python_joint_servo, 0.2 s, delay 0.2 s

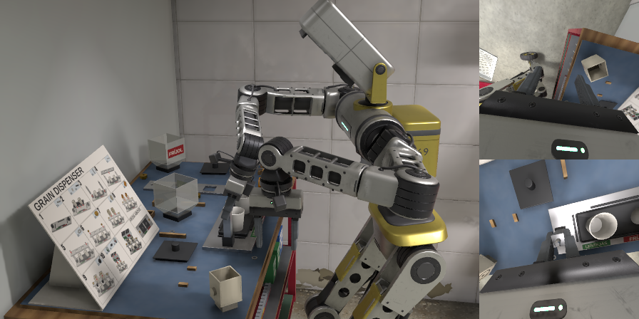R joints 95 4 -100 93 -105 86 -74, 442 43 901, 33 -9 -94, -26 -96 0, 19. L joints 124 83 -113 118 -82 98 -71, 344 370 977, 0 0 -100, 96 -27 0, 66. Torso joints 366. Base. Camera 484 1582 1628, -5 -94 -35, -100 6 -3
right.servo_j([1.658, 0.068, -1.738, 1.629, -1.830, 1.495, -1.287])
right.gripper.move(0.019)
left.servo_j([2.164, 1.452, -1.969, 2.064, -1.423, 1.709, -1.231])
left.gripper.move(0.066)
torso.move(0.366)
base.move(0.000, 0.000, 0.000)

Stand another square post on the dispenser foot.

right.servo_j([1.642, 0.066, -1.752, 1.626, -1.846, 1.482, -1.281])
right.gripper.move(0.000)
